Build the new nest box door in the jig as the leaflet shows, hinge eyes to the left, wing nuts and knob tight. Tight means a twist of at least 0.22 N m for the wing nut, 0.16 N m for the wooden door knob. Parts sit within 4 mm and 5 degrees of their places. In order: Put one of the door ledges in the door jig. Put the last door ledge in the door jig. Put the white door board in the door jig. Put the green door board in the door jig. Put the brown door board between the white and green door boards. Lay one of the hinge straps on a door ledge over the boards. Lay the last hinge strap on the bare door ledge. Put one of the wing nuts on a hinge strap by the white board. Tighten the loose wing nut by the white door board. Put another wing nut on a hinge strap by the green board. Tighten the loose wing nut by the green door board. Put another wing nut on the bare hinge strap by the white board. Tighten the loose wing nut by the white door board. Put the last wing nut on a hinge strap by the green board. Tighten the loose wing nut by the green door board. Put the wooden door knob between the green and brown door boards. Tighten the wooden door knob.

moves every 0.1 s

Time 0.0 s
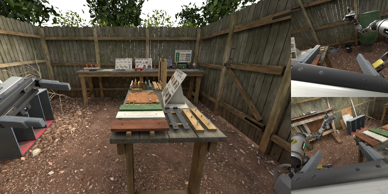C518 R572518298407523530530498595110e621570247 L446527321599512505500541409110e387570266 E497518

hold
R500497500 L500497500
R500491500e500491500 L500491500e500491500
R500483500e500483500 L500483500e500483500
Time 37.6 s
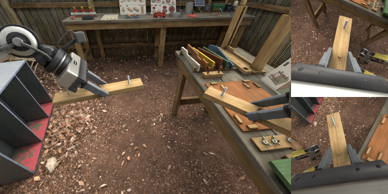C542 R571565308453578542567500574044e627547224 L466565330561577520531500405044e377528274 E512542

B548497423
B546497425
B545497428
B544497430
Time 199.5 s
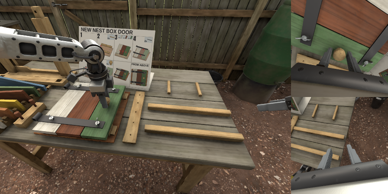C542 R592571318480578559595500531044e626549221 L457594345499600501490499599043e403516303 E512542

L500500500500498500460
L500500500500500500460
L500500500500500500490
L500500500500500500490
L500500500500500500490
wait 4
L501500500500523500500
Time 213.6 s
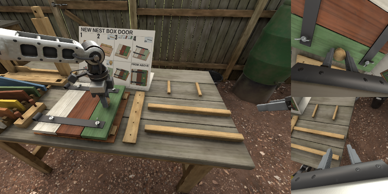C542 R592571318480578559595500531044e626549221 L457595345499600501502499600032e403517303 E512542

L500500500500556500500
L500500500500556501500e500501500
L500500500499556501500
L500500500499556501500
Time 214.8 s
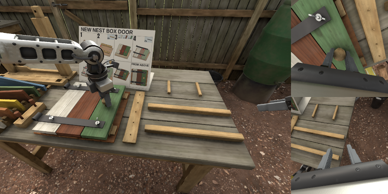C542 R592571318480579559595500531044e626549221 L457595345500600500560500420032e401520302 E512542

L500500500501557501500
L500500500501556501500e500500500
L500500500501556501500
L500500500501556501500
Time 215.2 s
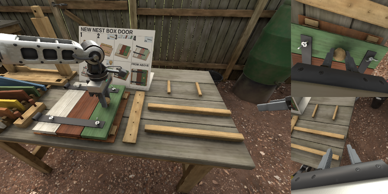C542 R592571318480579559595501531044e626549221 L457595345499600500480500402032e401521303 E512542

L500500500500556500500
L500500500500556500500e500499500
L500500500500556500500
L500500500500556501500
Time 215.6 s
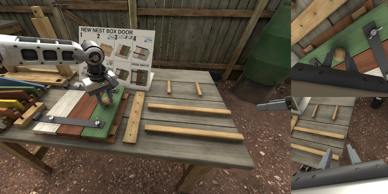C542 R592571318480578559595501531044e626549221 L457595345500600501414500449032e401522303 E512542

L500500500500556501500
L500501500500556501500
L500501500500556501500e500500500
L500501500500552501500
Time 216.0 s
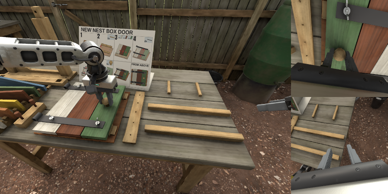C542 R592571318480578559595500531044e626549221 L457595345500600501404500528032e401523302 E512542

L500501500500533501500
L500500500500513501511
hold
hold
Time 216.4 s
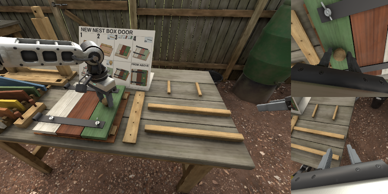C542 R592571318480579559595500531044e626549221 L457595345500600501417500556043e401523302 E512542

hold
L500500500500495501500
L500500500500475500500
L500500500500454500500
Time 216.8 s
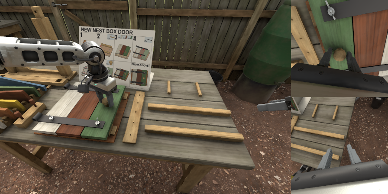C542 R592571318480579559595500531044e626549221 L457595345499600501409499542043e401523303 E512542

L499500500501443499500e501496500
L500500500501441499500
L500500500500441499500
L500500500500441499500
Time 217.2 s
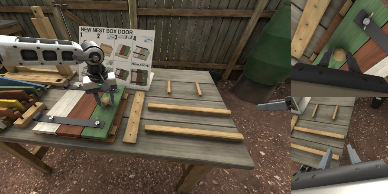C542 R592571318480579559595500531044e626549221 L457595345500600501409500459043e401522303 E512542

L500500500500441499500
L500500500500441500500e501495500
L500501500500441500500
L500500500501441499500
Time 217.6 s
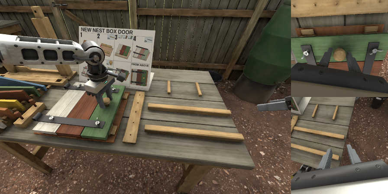C542 R592571318480578559595500531044e626549221 L457595345499600501473500404043e402521303 E512542

L500500500501441499500
L500500500500441499500e501496500
L500500500500441499500
L500499500501441500500
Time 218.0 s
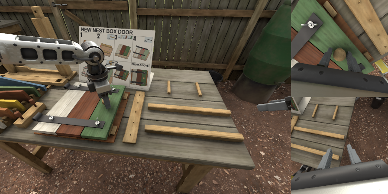C542 R592571318480578559595501531044e626549221 L457595345500600501556501417043e402521303 E512542

L500500500500442500500
L500500500500442499500
L500500500500441499500e501496500
L500500500500441500500
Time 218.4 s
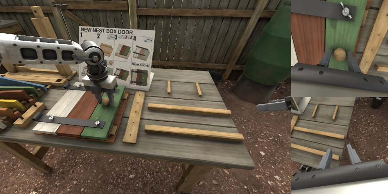C542 R592571318480579559595500531044e626549221 L457595345500600501599500490043e402520303 E512542

L500500500501441500500
L500501500501441500500
L500500500500441499500e501497500
L500500500500445499500
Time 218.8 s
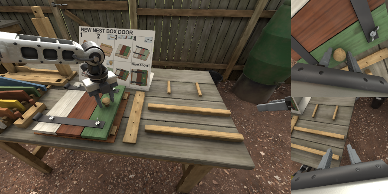C542 R592571318480579559595500531044e626549221 L457595345499600501572500570043e402519303 E512542

L500500500500465500500
L500500500500487500460
L500500500500498500460
L500500500500500500466
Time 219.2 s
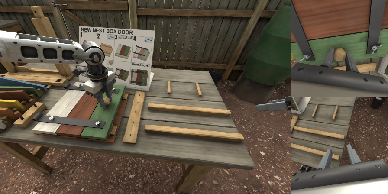C542 R592571318480579559595500531044e626549221 L457595345499600501546499589032e402519303 E512542

hold
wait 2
L500500500500522500500
L500500500500544500500e500500500
L500500500500553500500
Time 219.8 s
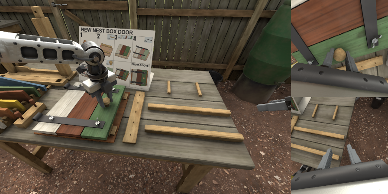C542 R592571318480579559595500531044e626549221 L457595345500600501572500570032e402519303 E512542

L500500500500554501500
L500500500500554501500
L500500500500553501500
L500500500500553501500e500500500
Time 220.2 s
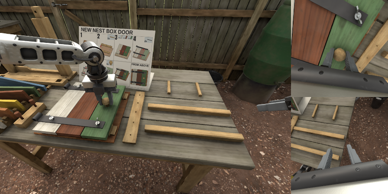C542 R592571318480579559595500531044e626549221 L457595345500600501600500498032e401521302 E512542

L500500500500554502500
L500500500500554502500
L500500500500554502500
L500500500500554502500e502498501
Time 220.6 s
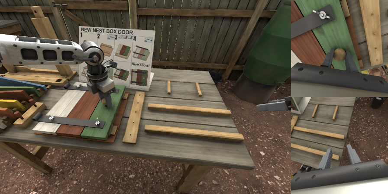C542 R592571318480579559595500531044e626549221 L457595345500600500568500427032e401521303 E512542

L500500500501553501500
L500500500501553501500
L500500500501554501500
L500500500501554501500
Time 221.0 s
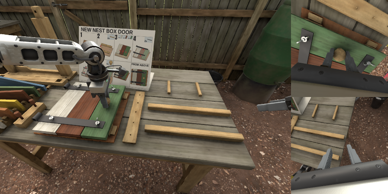C542 R592571318480579559595500531044e626549221 L457595345500600500496500400032e401522303 E512542

L500500500501554501500
L500500500500553501500e500499500
L500500500500552500500
L500500500500545500500
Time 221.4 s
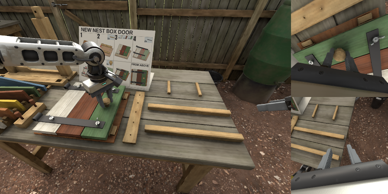C542 R592571318480578559595501531044e626549221 L457595345500600501427500432032e401522303 E512542

L500500500500538501500
L500500500500534501500
L500500500500534501500
L500500500500534501500e502498501
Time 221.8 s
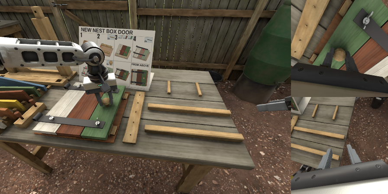C542 R592571318480579559595500531044e626549221 L457595345499600501403500477033e401523303 E512542

L500500500499535500500
L500500500499534500500
L500500500500532500500
L500500500500521500500
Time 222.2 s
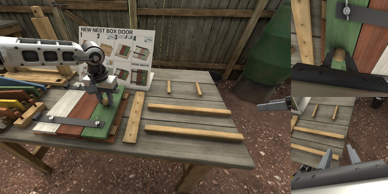C542 R592571318480579559595500531044e626549221 L457595345500600501403499524032e401523303 E512542

L500500500500509500500
hold
hold
L500500500500502500518
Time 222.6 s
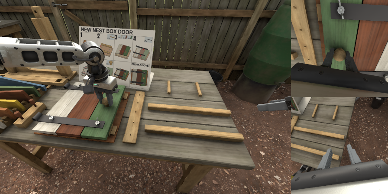C542 R592571318480579559595500531044e626549221 L457595345500600501405499530032e401523303 E512542

hold
hold
hold
L500498500
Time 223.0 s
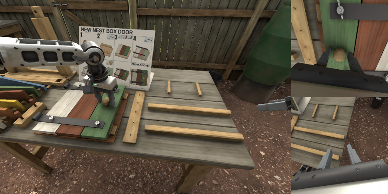C542 R592571318480579559595500531044e626549221 L457595345500600501405499532050e401523303 E512542

L500491500
L499482499500498500500
L498474496499490497500
L496472492497481494500
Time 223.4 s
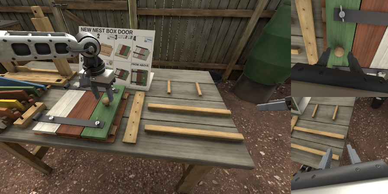C542 R592571318480578559595501531044e626549221 L456587344503600500403503522050e399521301 E512542

L493476489495471491500e482493483
L491484487494464488500
L491487486493460487500
L491487486493459487500
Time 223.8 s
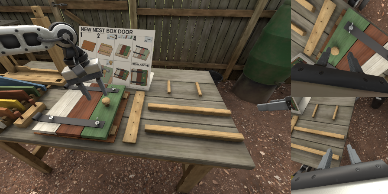C542 R592571318480579559595501531044e626549221 L453579338521598497407519468050e390521292 E512542

L491487486493460487500
L490487487493460487500
L490487488493460488500
L490487488493460488500
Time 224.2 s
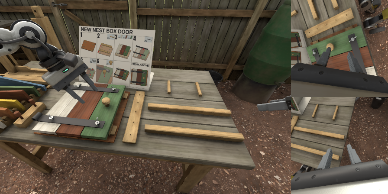C542 R592571318480578559595501531044e626549221 L449573332538592506446528420050e380525278 E512542

L490486488493459487500
L489486489493459487500
L488487489493460487500
L488487489493460487500
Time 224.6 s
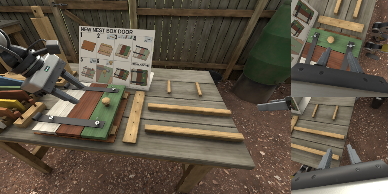C542 R592571318480578559595501531044e626549221 L444568327547585524507523403050e373531262 E512542

L487487489493459487500
L487487490493460487500e496518467
L487488490493462488500e498518472
L488489490494465489500
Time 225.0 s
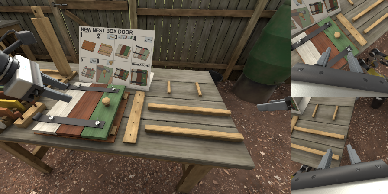C542 R592571318480578559595501531044e626549221 L438562323543580543562508422050e371539248 E512542

L490492492495473492500
L493495495497482494500
L497497498498491497500
L499499500499497499500
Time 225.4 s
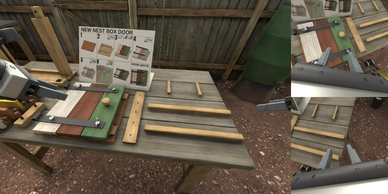C542 R592571318480579559595500531044e626549221 L436560321538579549579500439050e371541242 E512542

hold
hold
hold
hold
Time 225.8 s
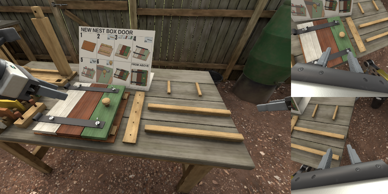C542 R592571318480579559595500531044e626549221 L436560321538579549579500439050e371541243 E512542

hold
hold
hold
hold
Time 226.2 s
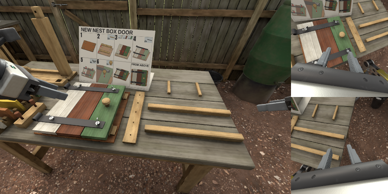C542 R592571318480579559595500531044e626549221 L436560321538579549579500439050e371541243 E512542

done
